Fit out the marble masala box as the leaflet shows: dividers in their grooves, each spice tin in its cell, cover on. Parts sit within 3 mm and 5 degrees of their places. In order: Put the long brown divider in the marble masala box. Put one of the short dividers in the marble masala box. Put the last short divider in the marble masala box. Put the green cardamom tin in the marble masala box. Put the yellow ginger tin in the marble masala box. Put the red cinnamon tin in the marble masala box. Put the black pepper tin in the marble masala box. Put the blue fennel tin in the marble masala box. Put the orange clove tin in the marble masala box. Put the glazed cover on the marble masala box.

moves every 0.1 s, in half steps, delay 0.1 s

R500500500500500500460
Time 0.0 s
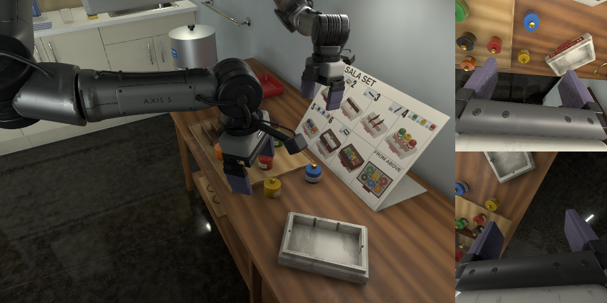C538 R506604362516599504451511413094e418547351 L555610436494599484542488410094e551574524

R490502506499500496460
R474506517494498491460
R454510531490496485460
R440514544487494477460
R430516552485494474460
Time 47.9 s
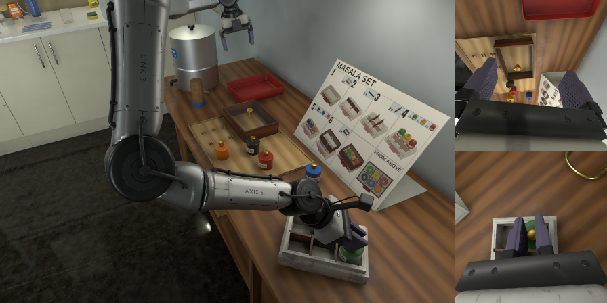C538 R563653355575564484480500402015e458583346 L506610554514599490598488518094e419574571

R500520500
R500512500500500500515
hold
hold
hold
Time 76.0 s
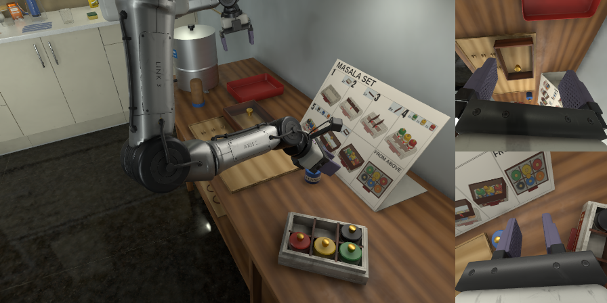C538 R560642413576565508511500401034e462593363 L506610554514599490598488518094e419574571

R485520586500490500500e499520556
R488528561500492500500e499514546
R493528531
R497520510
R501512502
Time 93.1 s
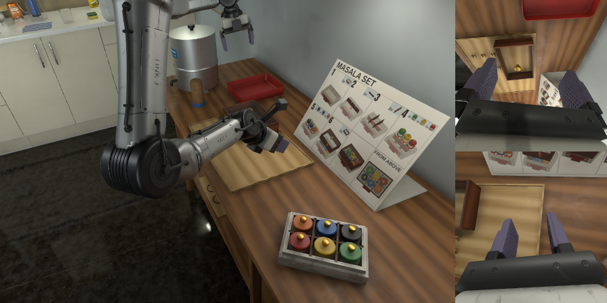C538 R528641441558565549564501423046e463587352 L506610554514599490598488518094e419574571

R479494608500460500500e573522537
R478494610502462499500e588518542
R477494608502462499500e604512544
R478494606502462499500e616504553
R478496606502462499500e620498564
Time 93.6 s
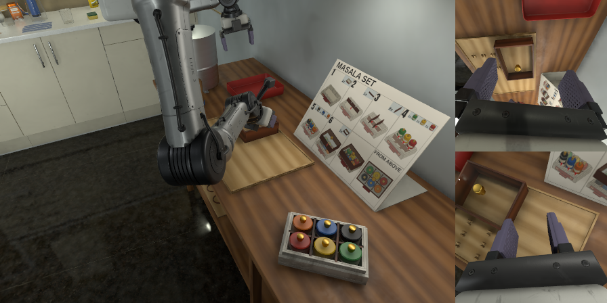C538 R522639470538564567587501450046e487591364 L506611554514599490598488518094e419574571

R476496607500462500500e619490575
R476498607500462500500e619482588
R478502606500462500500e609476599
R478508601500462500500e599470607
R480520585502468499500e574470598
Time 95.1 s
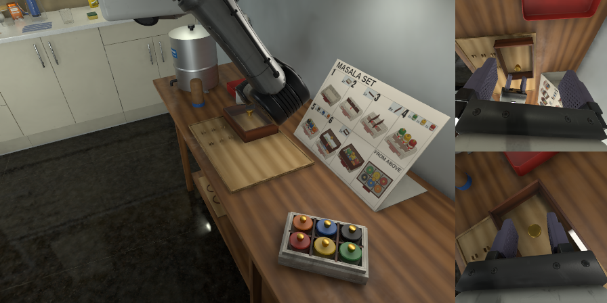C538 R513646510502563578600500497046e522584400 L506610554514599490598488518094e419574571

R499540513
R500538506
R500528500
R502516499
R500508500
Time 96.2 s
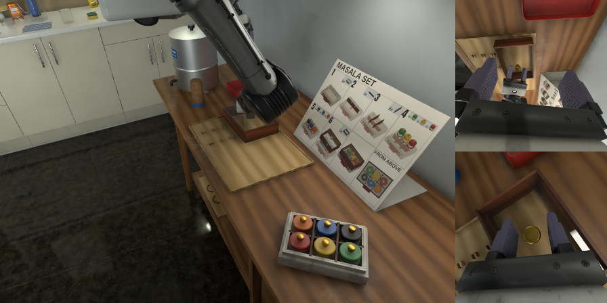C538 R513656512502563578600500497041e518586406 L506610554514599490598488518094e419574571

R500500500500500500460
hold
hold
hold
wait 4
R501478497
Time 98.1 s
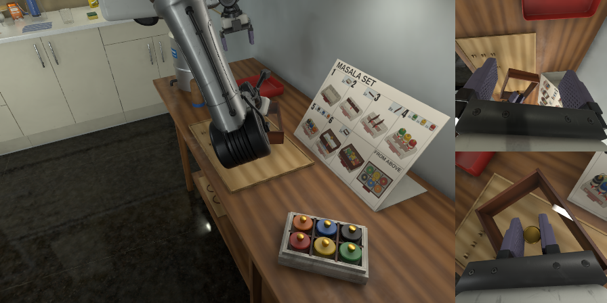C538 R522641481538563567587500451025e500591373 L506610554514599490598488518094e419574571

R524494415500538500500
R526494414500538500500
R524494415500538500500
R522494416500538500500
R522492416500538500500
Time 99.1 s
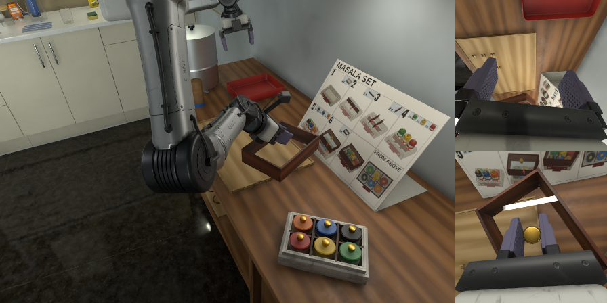C538 R536637433574563523530500405025e473586349 L506610554514599490598488518094e419574571

R521492414500538500500e470488480
R521492414500538500500
R520494415500538500500
R521492414500538500500
R519492413500538500500
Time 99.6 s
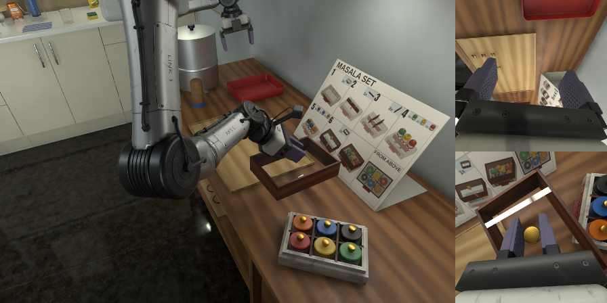C538 R541635410577563496494500400025e467582344 L506610554514599490598488518094e419574572

R519492413499538498500
R518492415499538498500
R518492415500538500500
R518494415500538500500
R519494413500538500500
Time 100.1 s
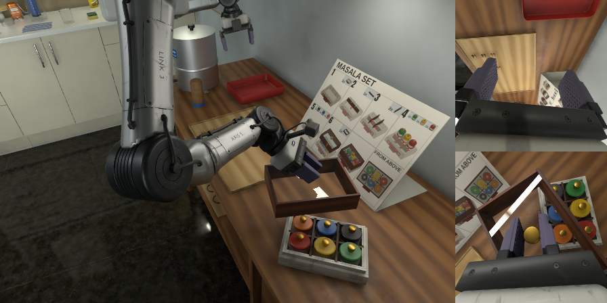C538 R546634386571563469460501408025e465579340 L506610554514599490598488518094e419574572

R518498415500538500500
R518508415498538501500
R514520421498536501500
R510538444500524500500
R506550472500512500500
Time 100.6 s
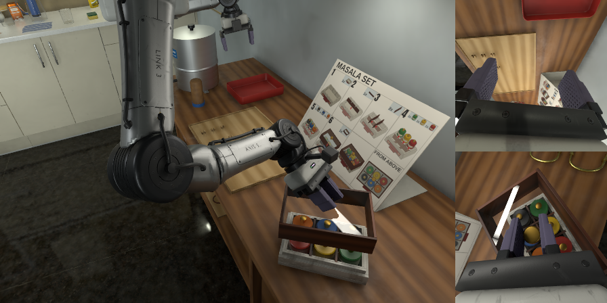C538 R550636366559563449434500425025e465579339 L506610554514599490598488518094e419574572

R501542493
R500526500
R500514500500500500500
R500506500
hold
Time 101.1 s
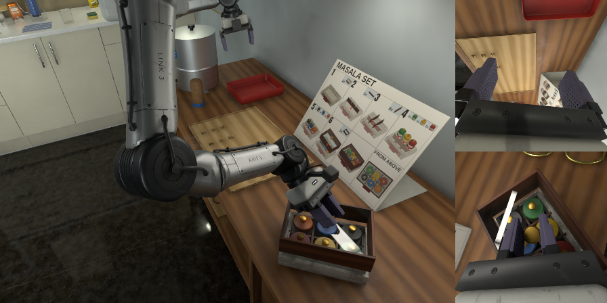C538 R551645364557563447432500427025e466581343 L506610554514599490598488518094e419574572

hold
hold
R500506500
R499512498503500501500
R500516500
R502518499
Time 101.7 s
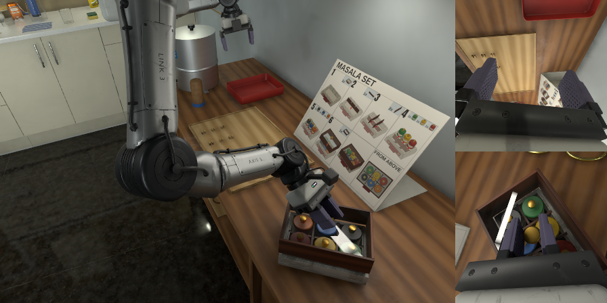C538 R551648364557564447432501427025e466582344 L506610554514599490598488518094e419574572

R500516500
R500512500500500500517
hold
R500502500
hold
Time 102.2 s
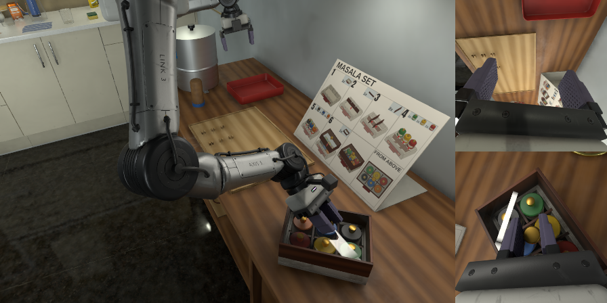C538 R551650364557563447432500427025e467583345 L506610554514599490598488518094e419574572

hold
hold
hold
hold
R500480500
R499458503500500500528
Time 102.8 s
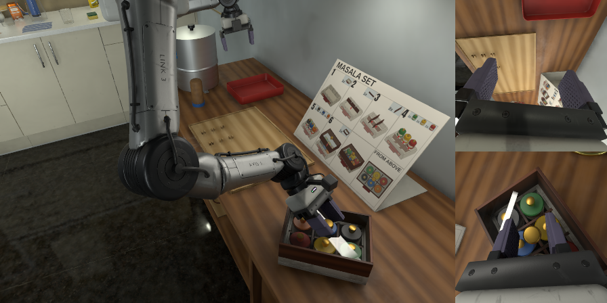C538 R551651364557564447432500427042e467583345 L506610554514599490598488518094e419574572

R490438508
R478428520
R467426531
R462430535
R469444530
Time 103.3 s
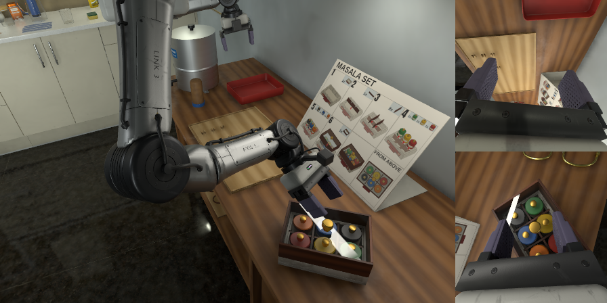C538 R546634368557564448432501427065e463579340 L506611554514599490598488518094e419574572

R478462520
R487476512
R492486507
hold
hold
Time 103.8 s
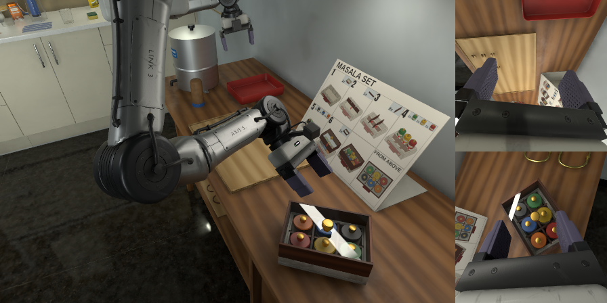C538 R541624373557564448432501427070e461578339 L506610554514599490598488518094e419574572

hold
hold
hold
hold
hold
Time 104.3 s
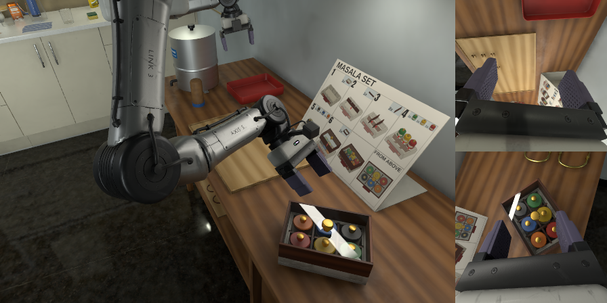C538 R541624373557564447432501427070e461578339 L506610554514599490598488518094e419574572

hold
hold
hold
hold
hold
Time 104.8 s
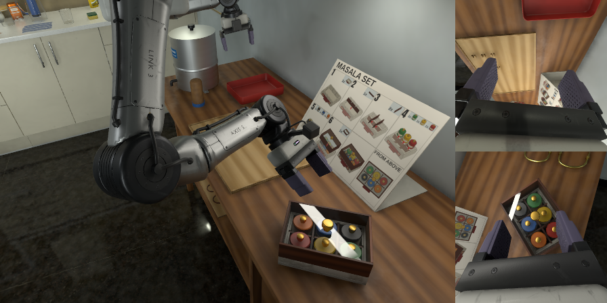C538 R541624373557564447432500427070e461578339 L506610554514599490598488518094e419574572

done
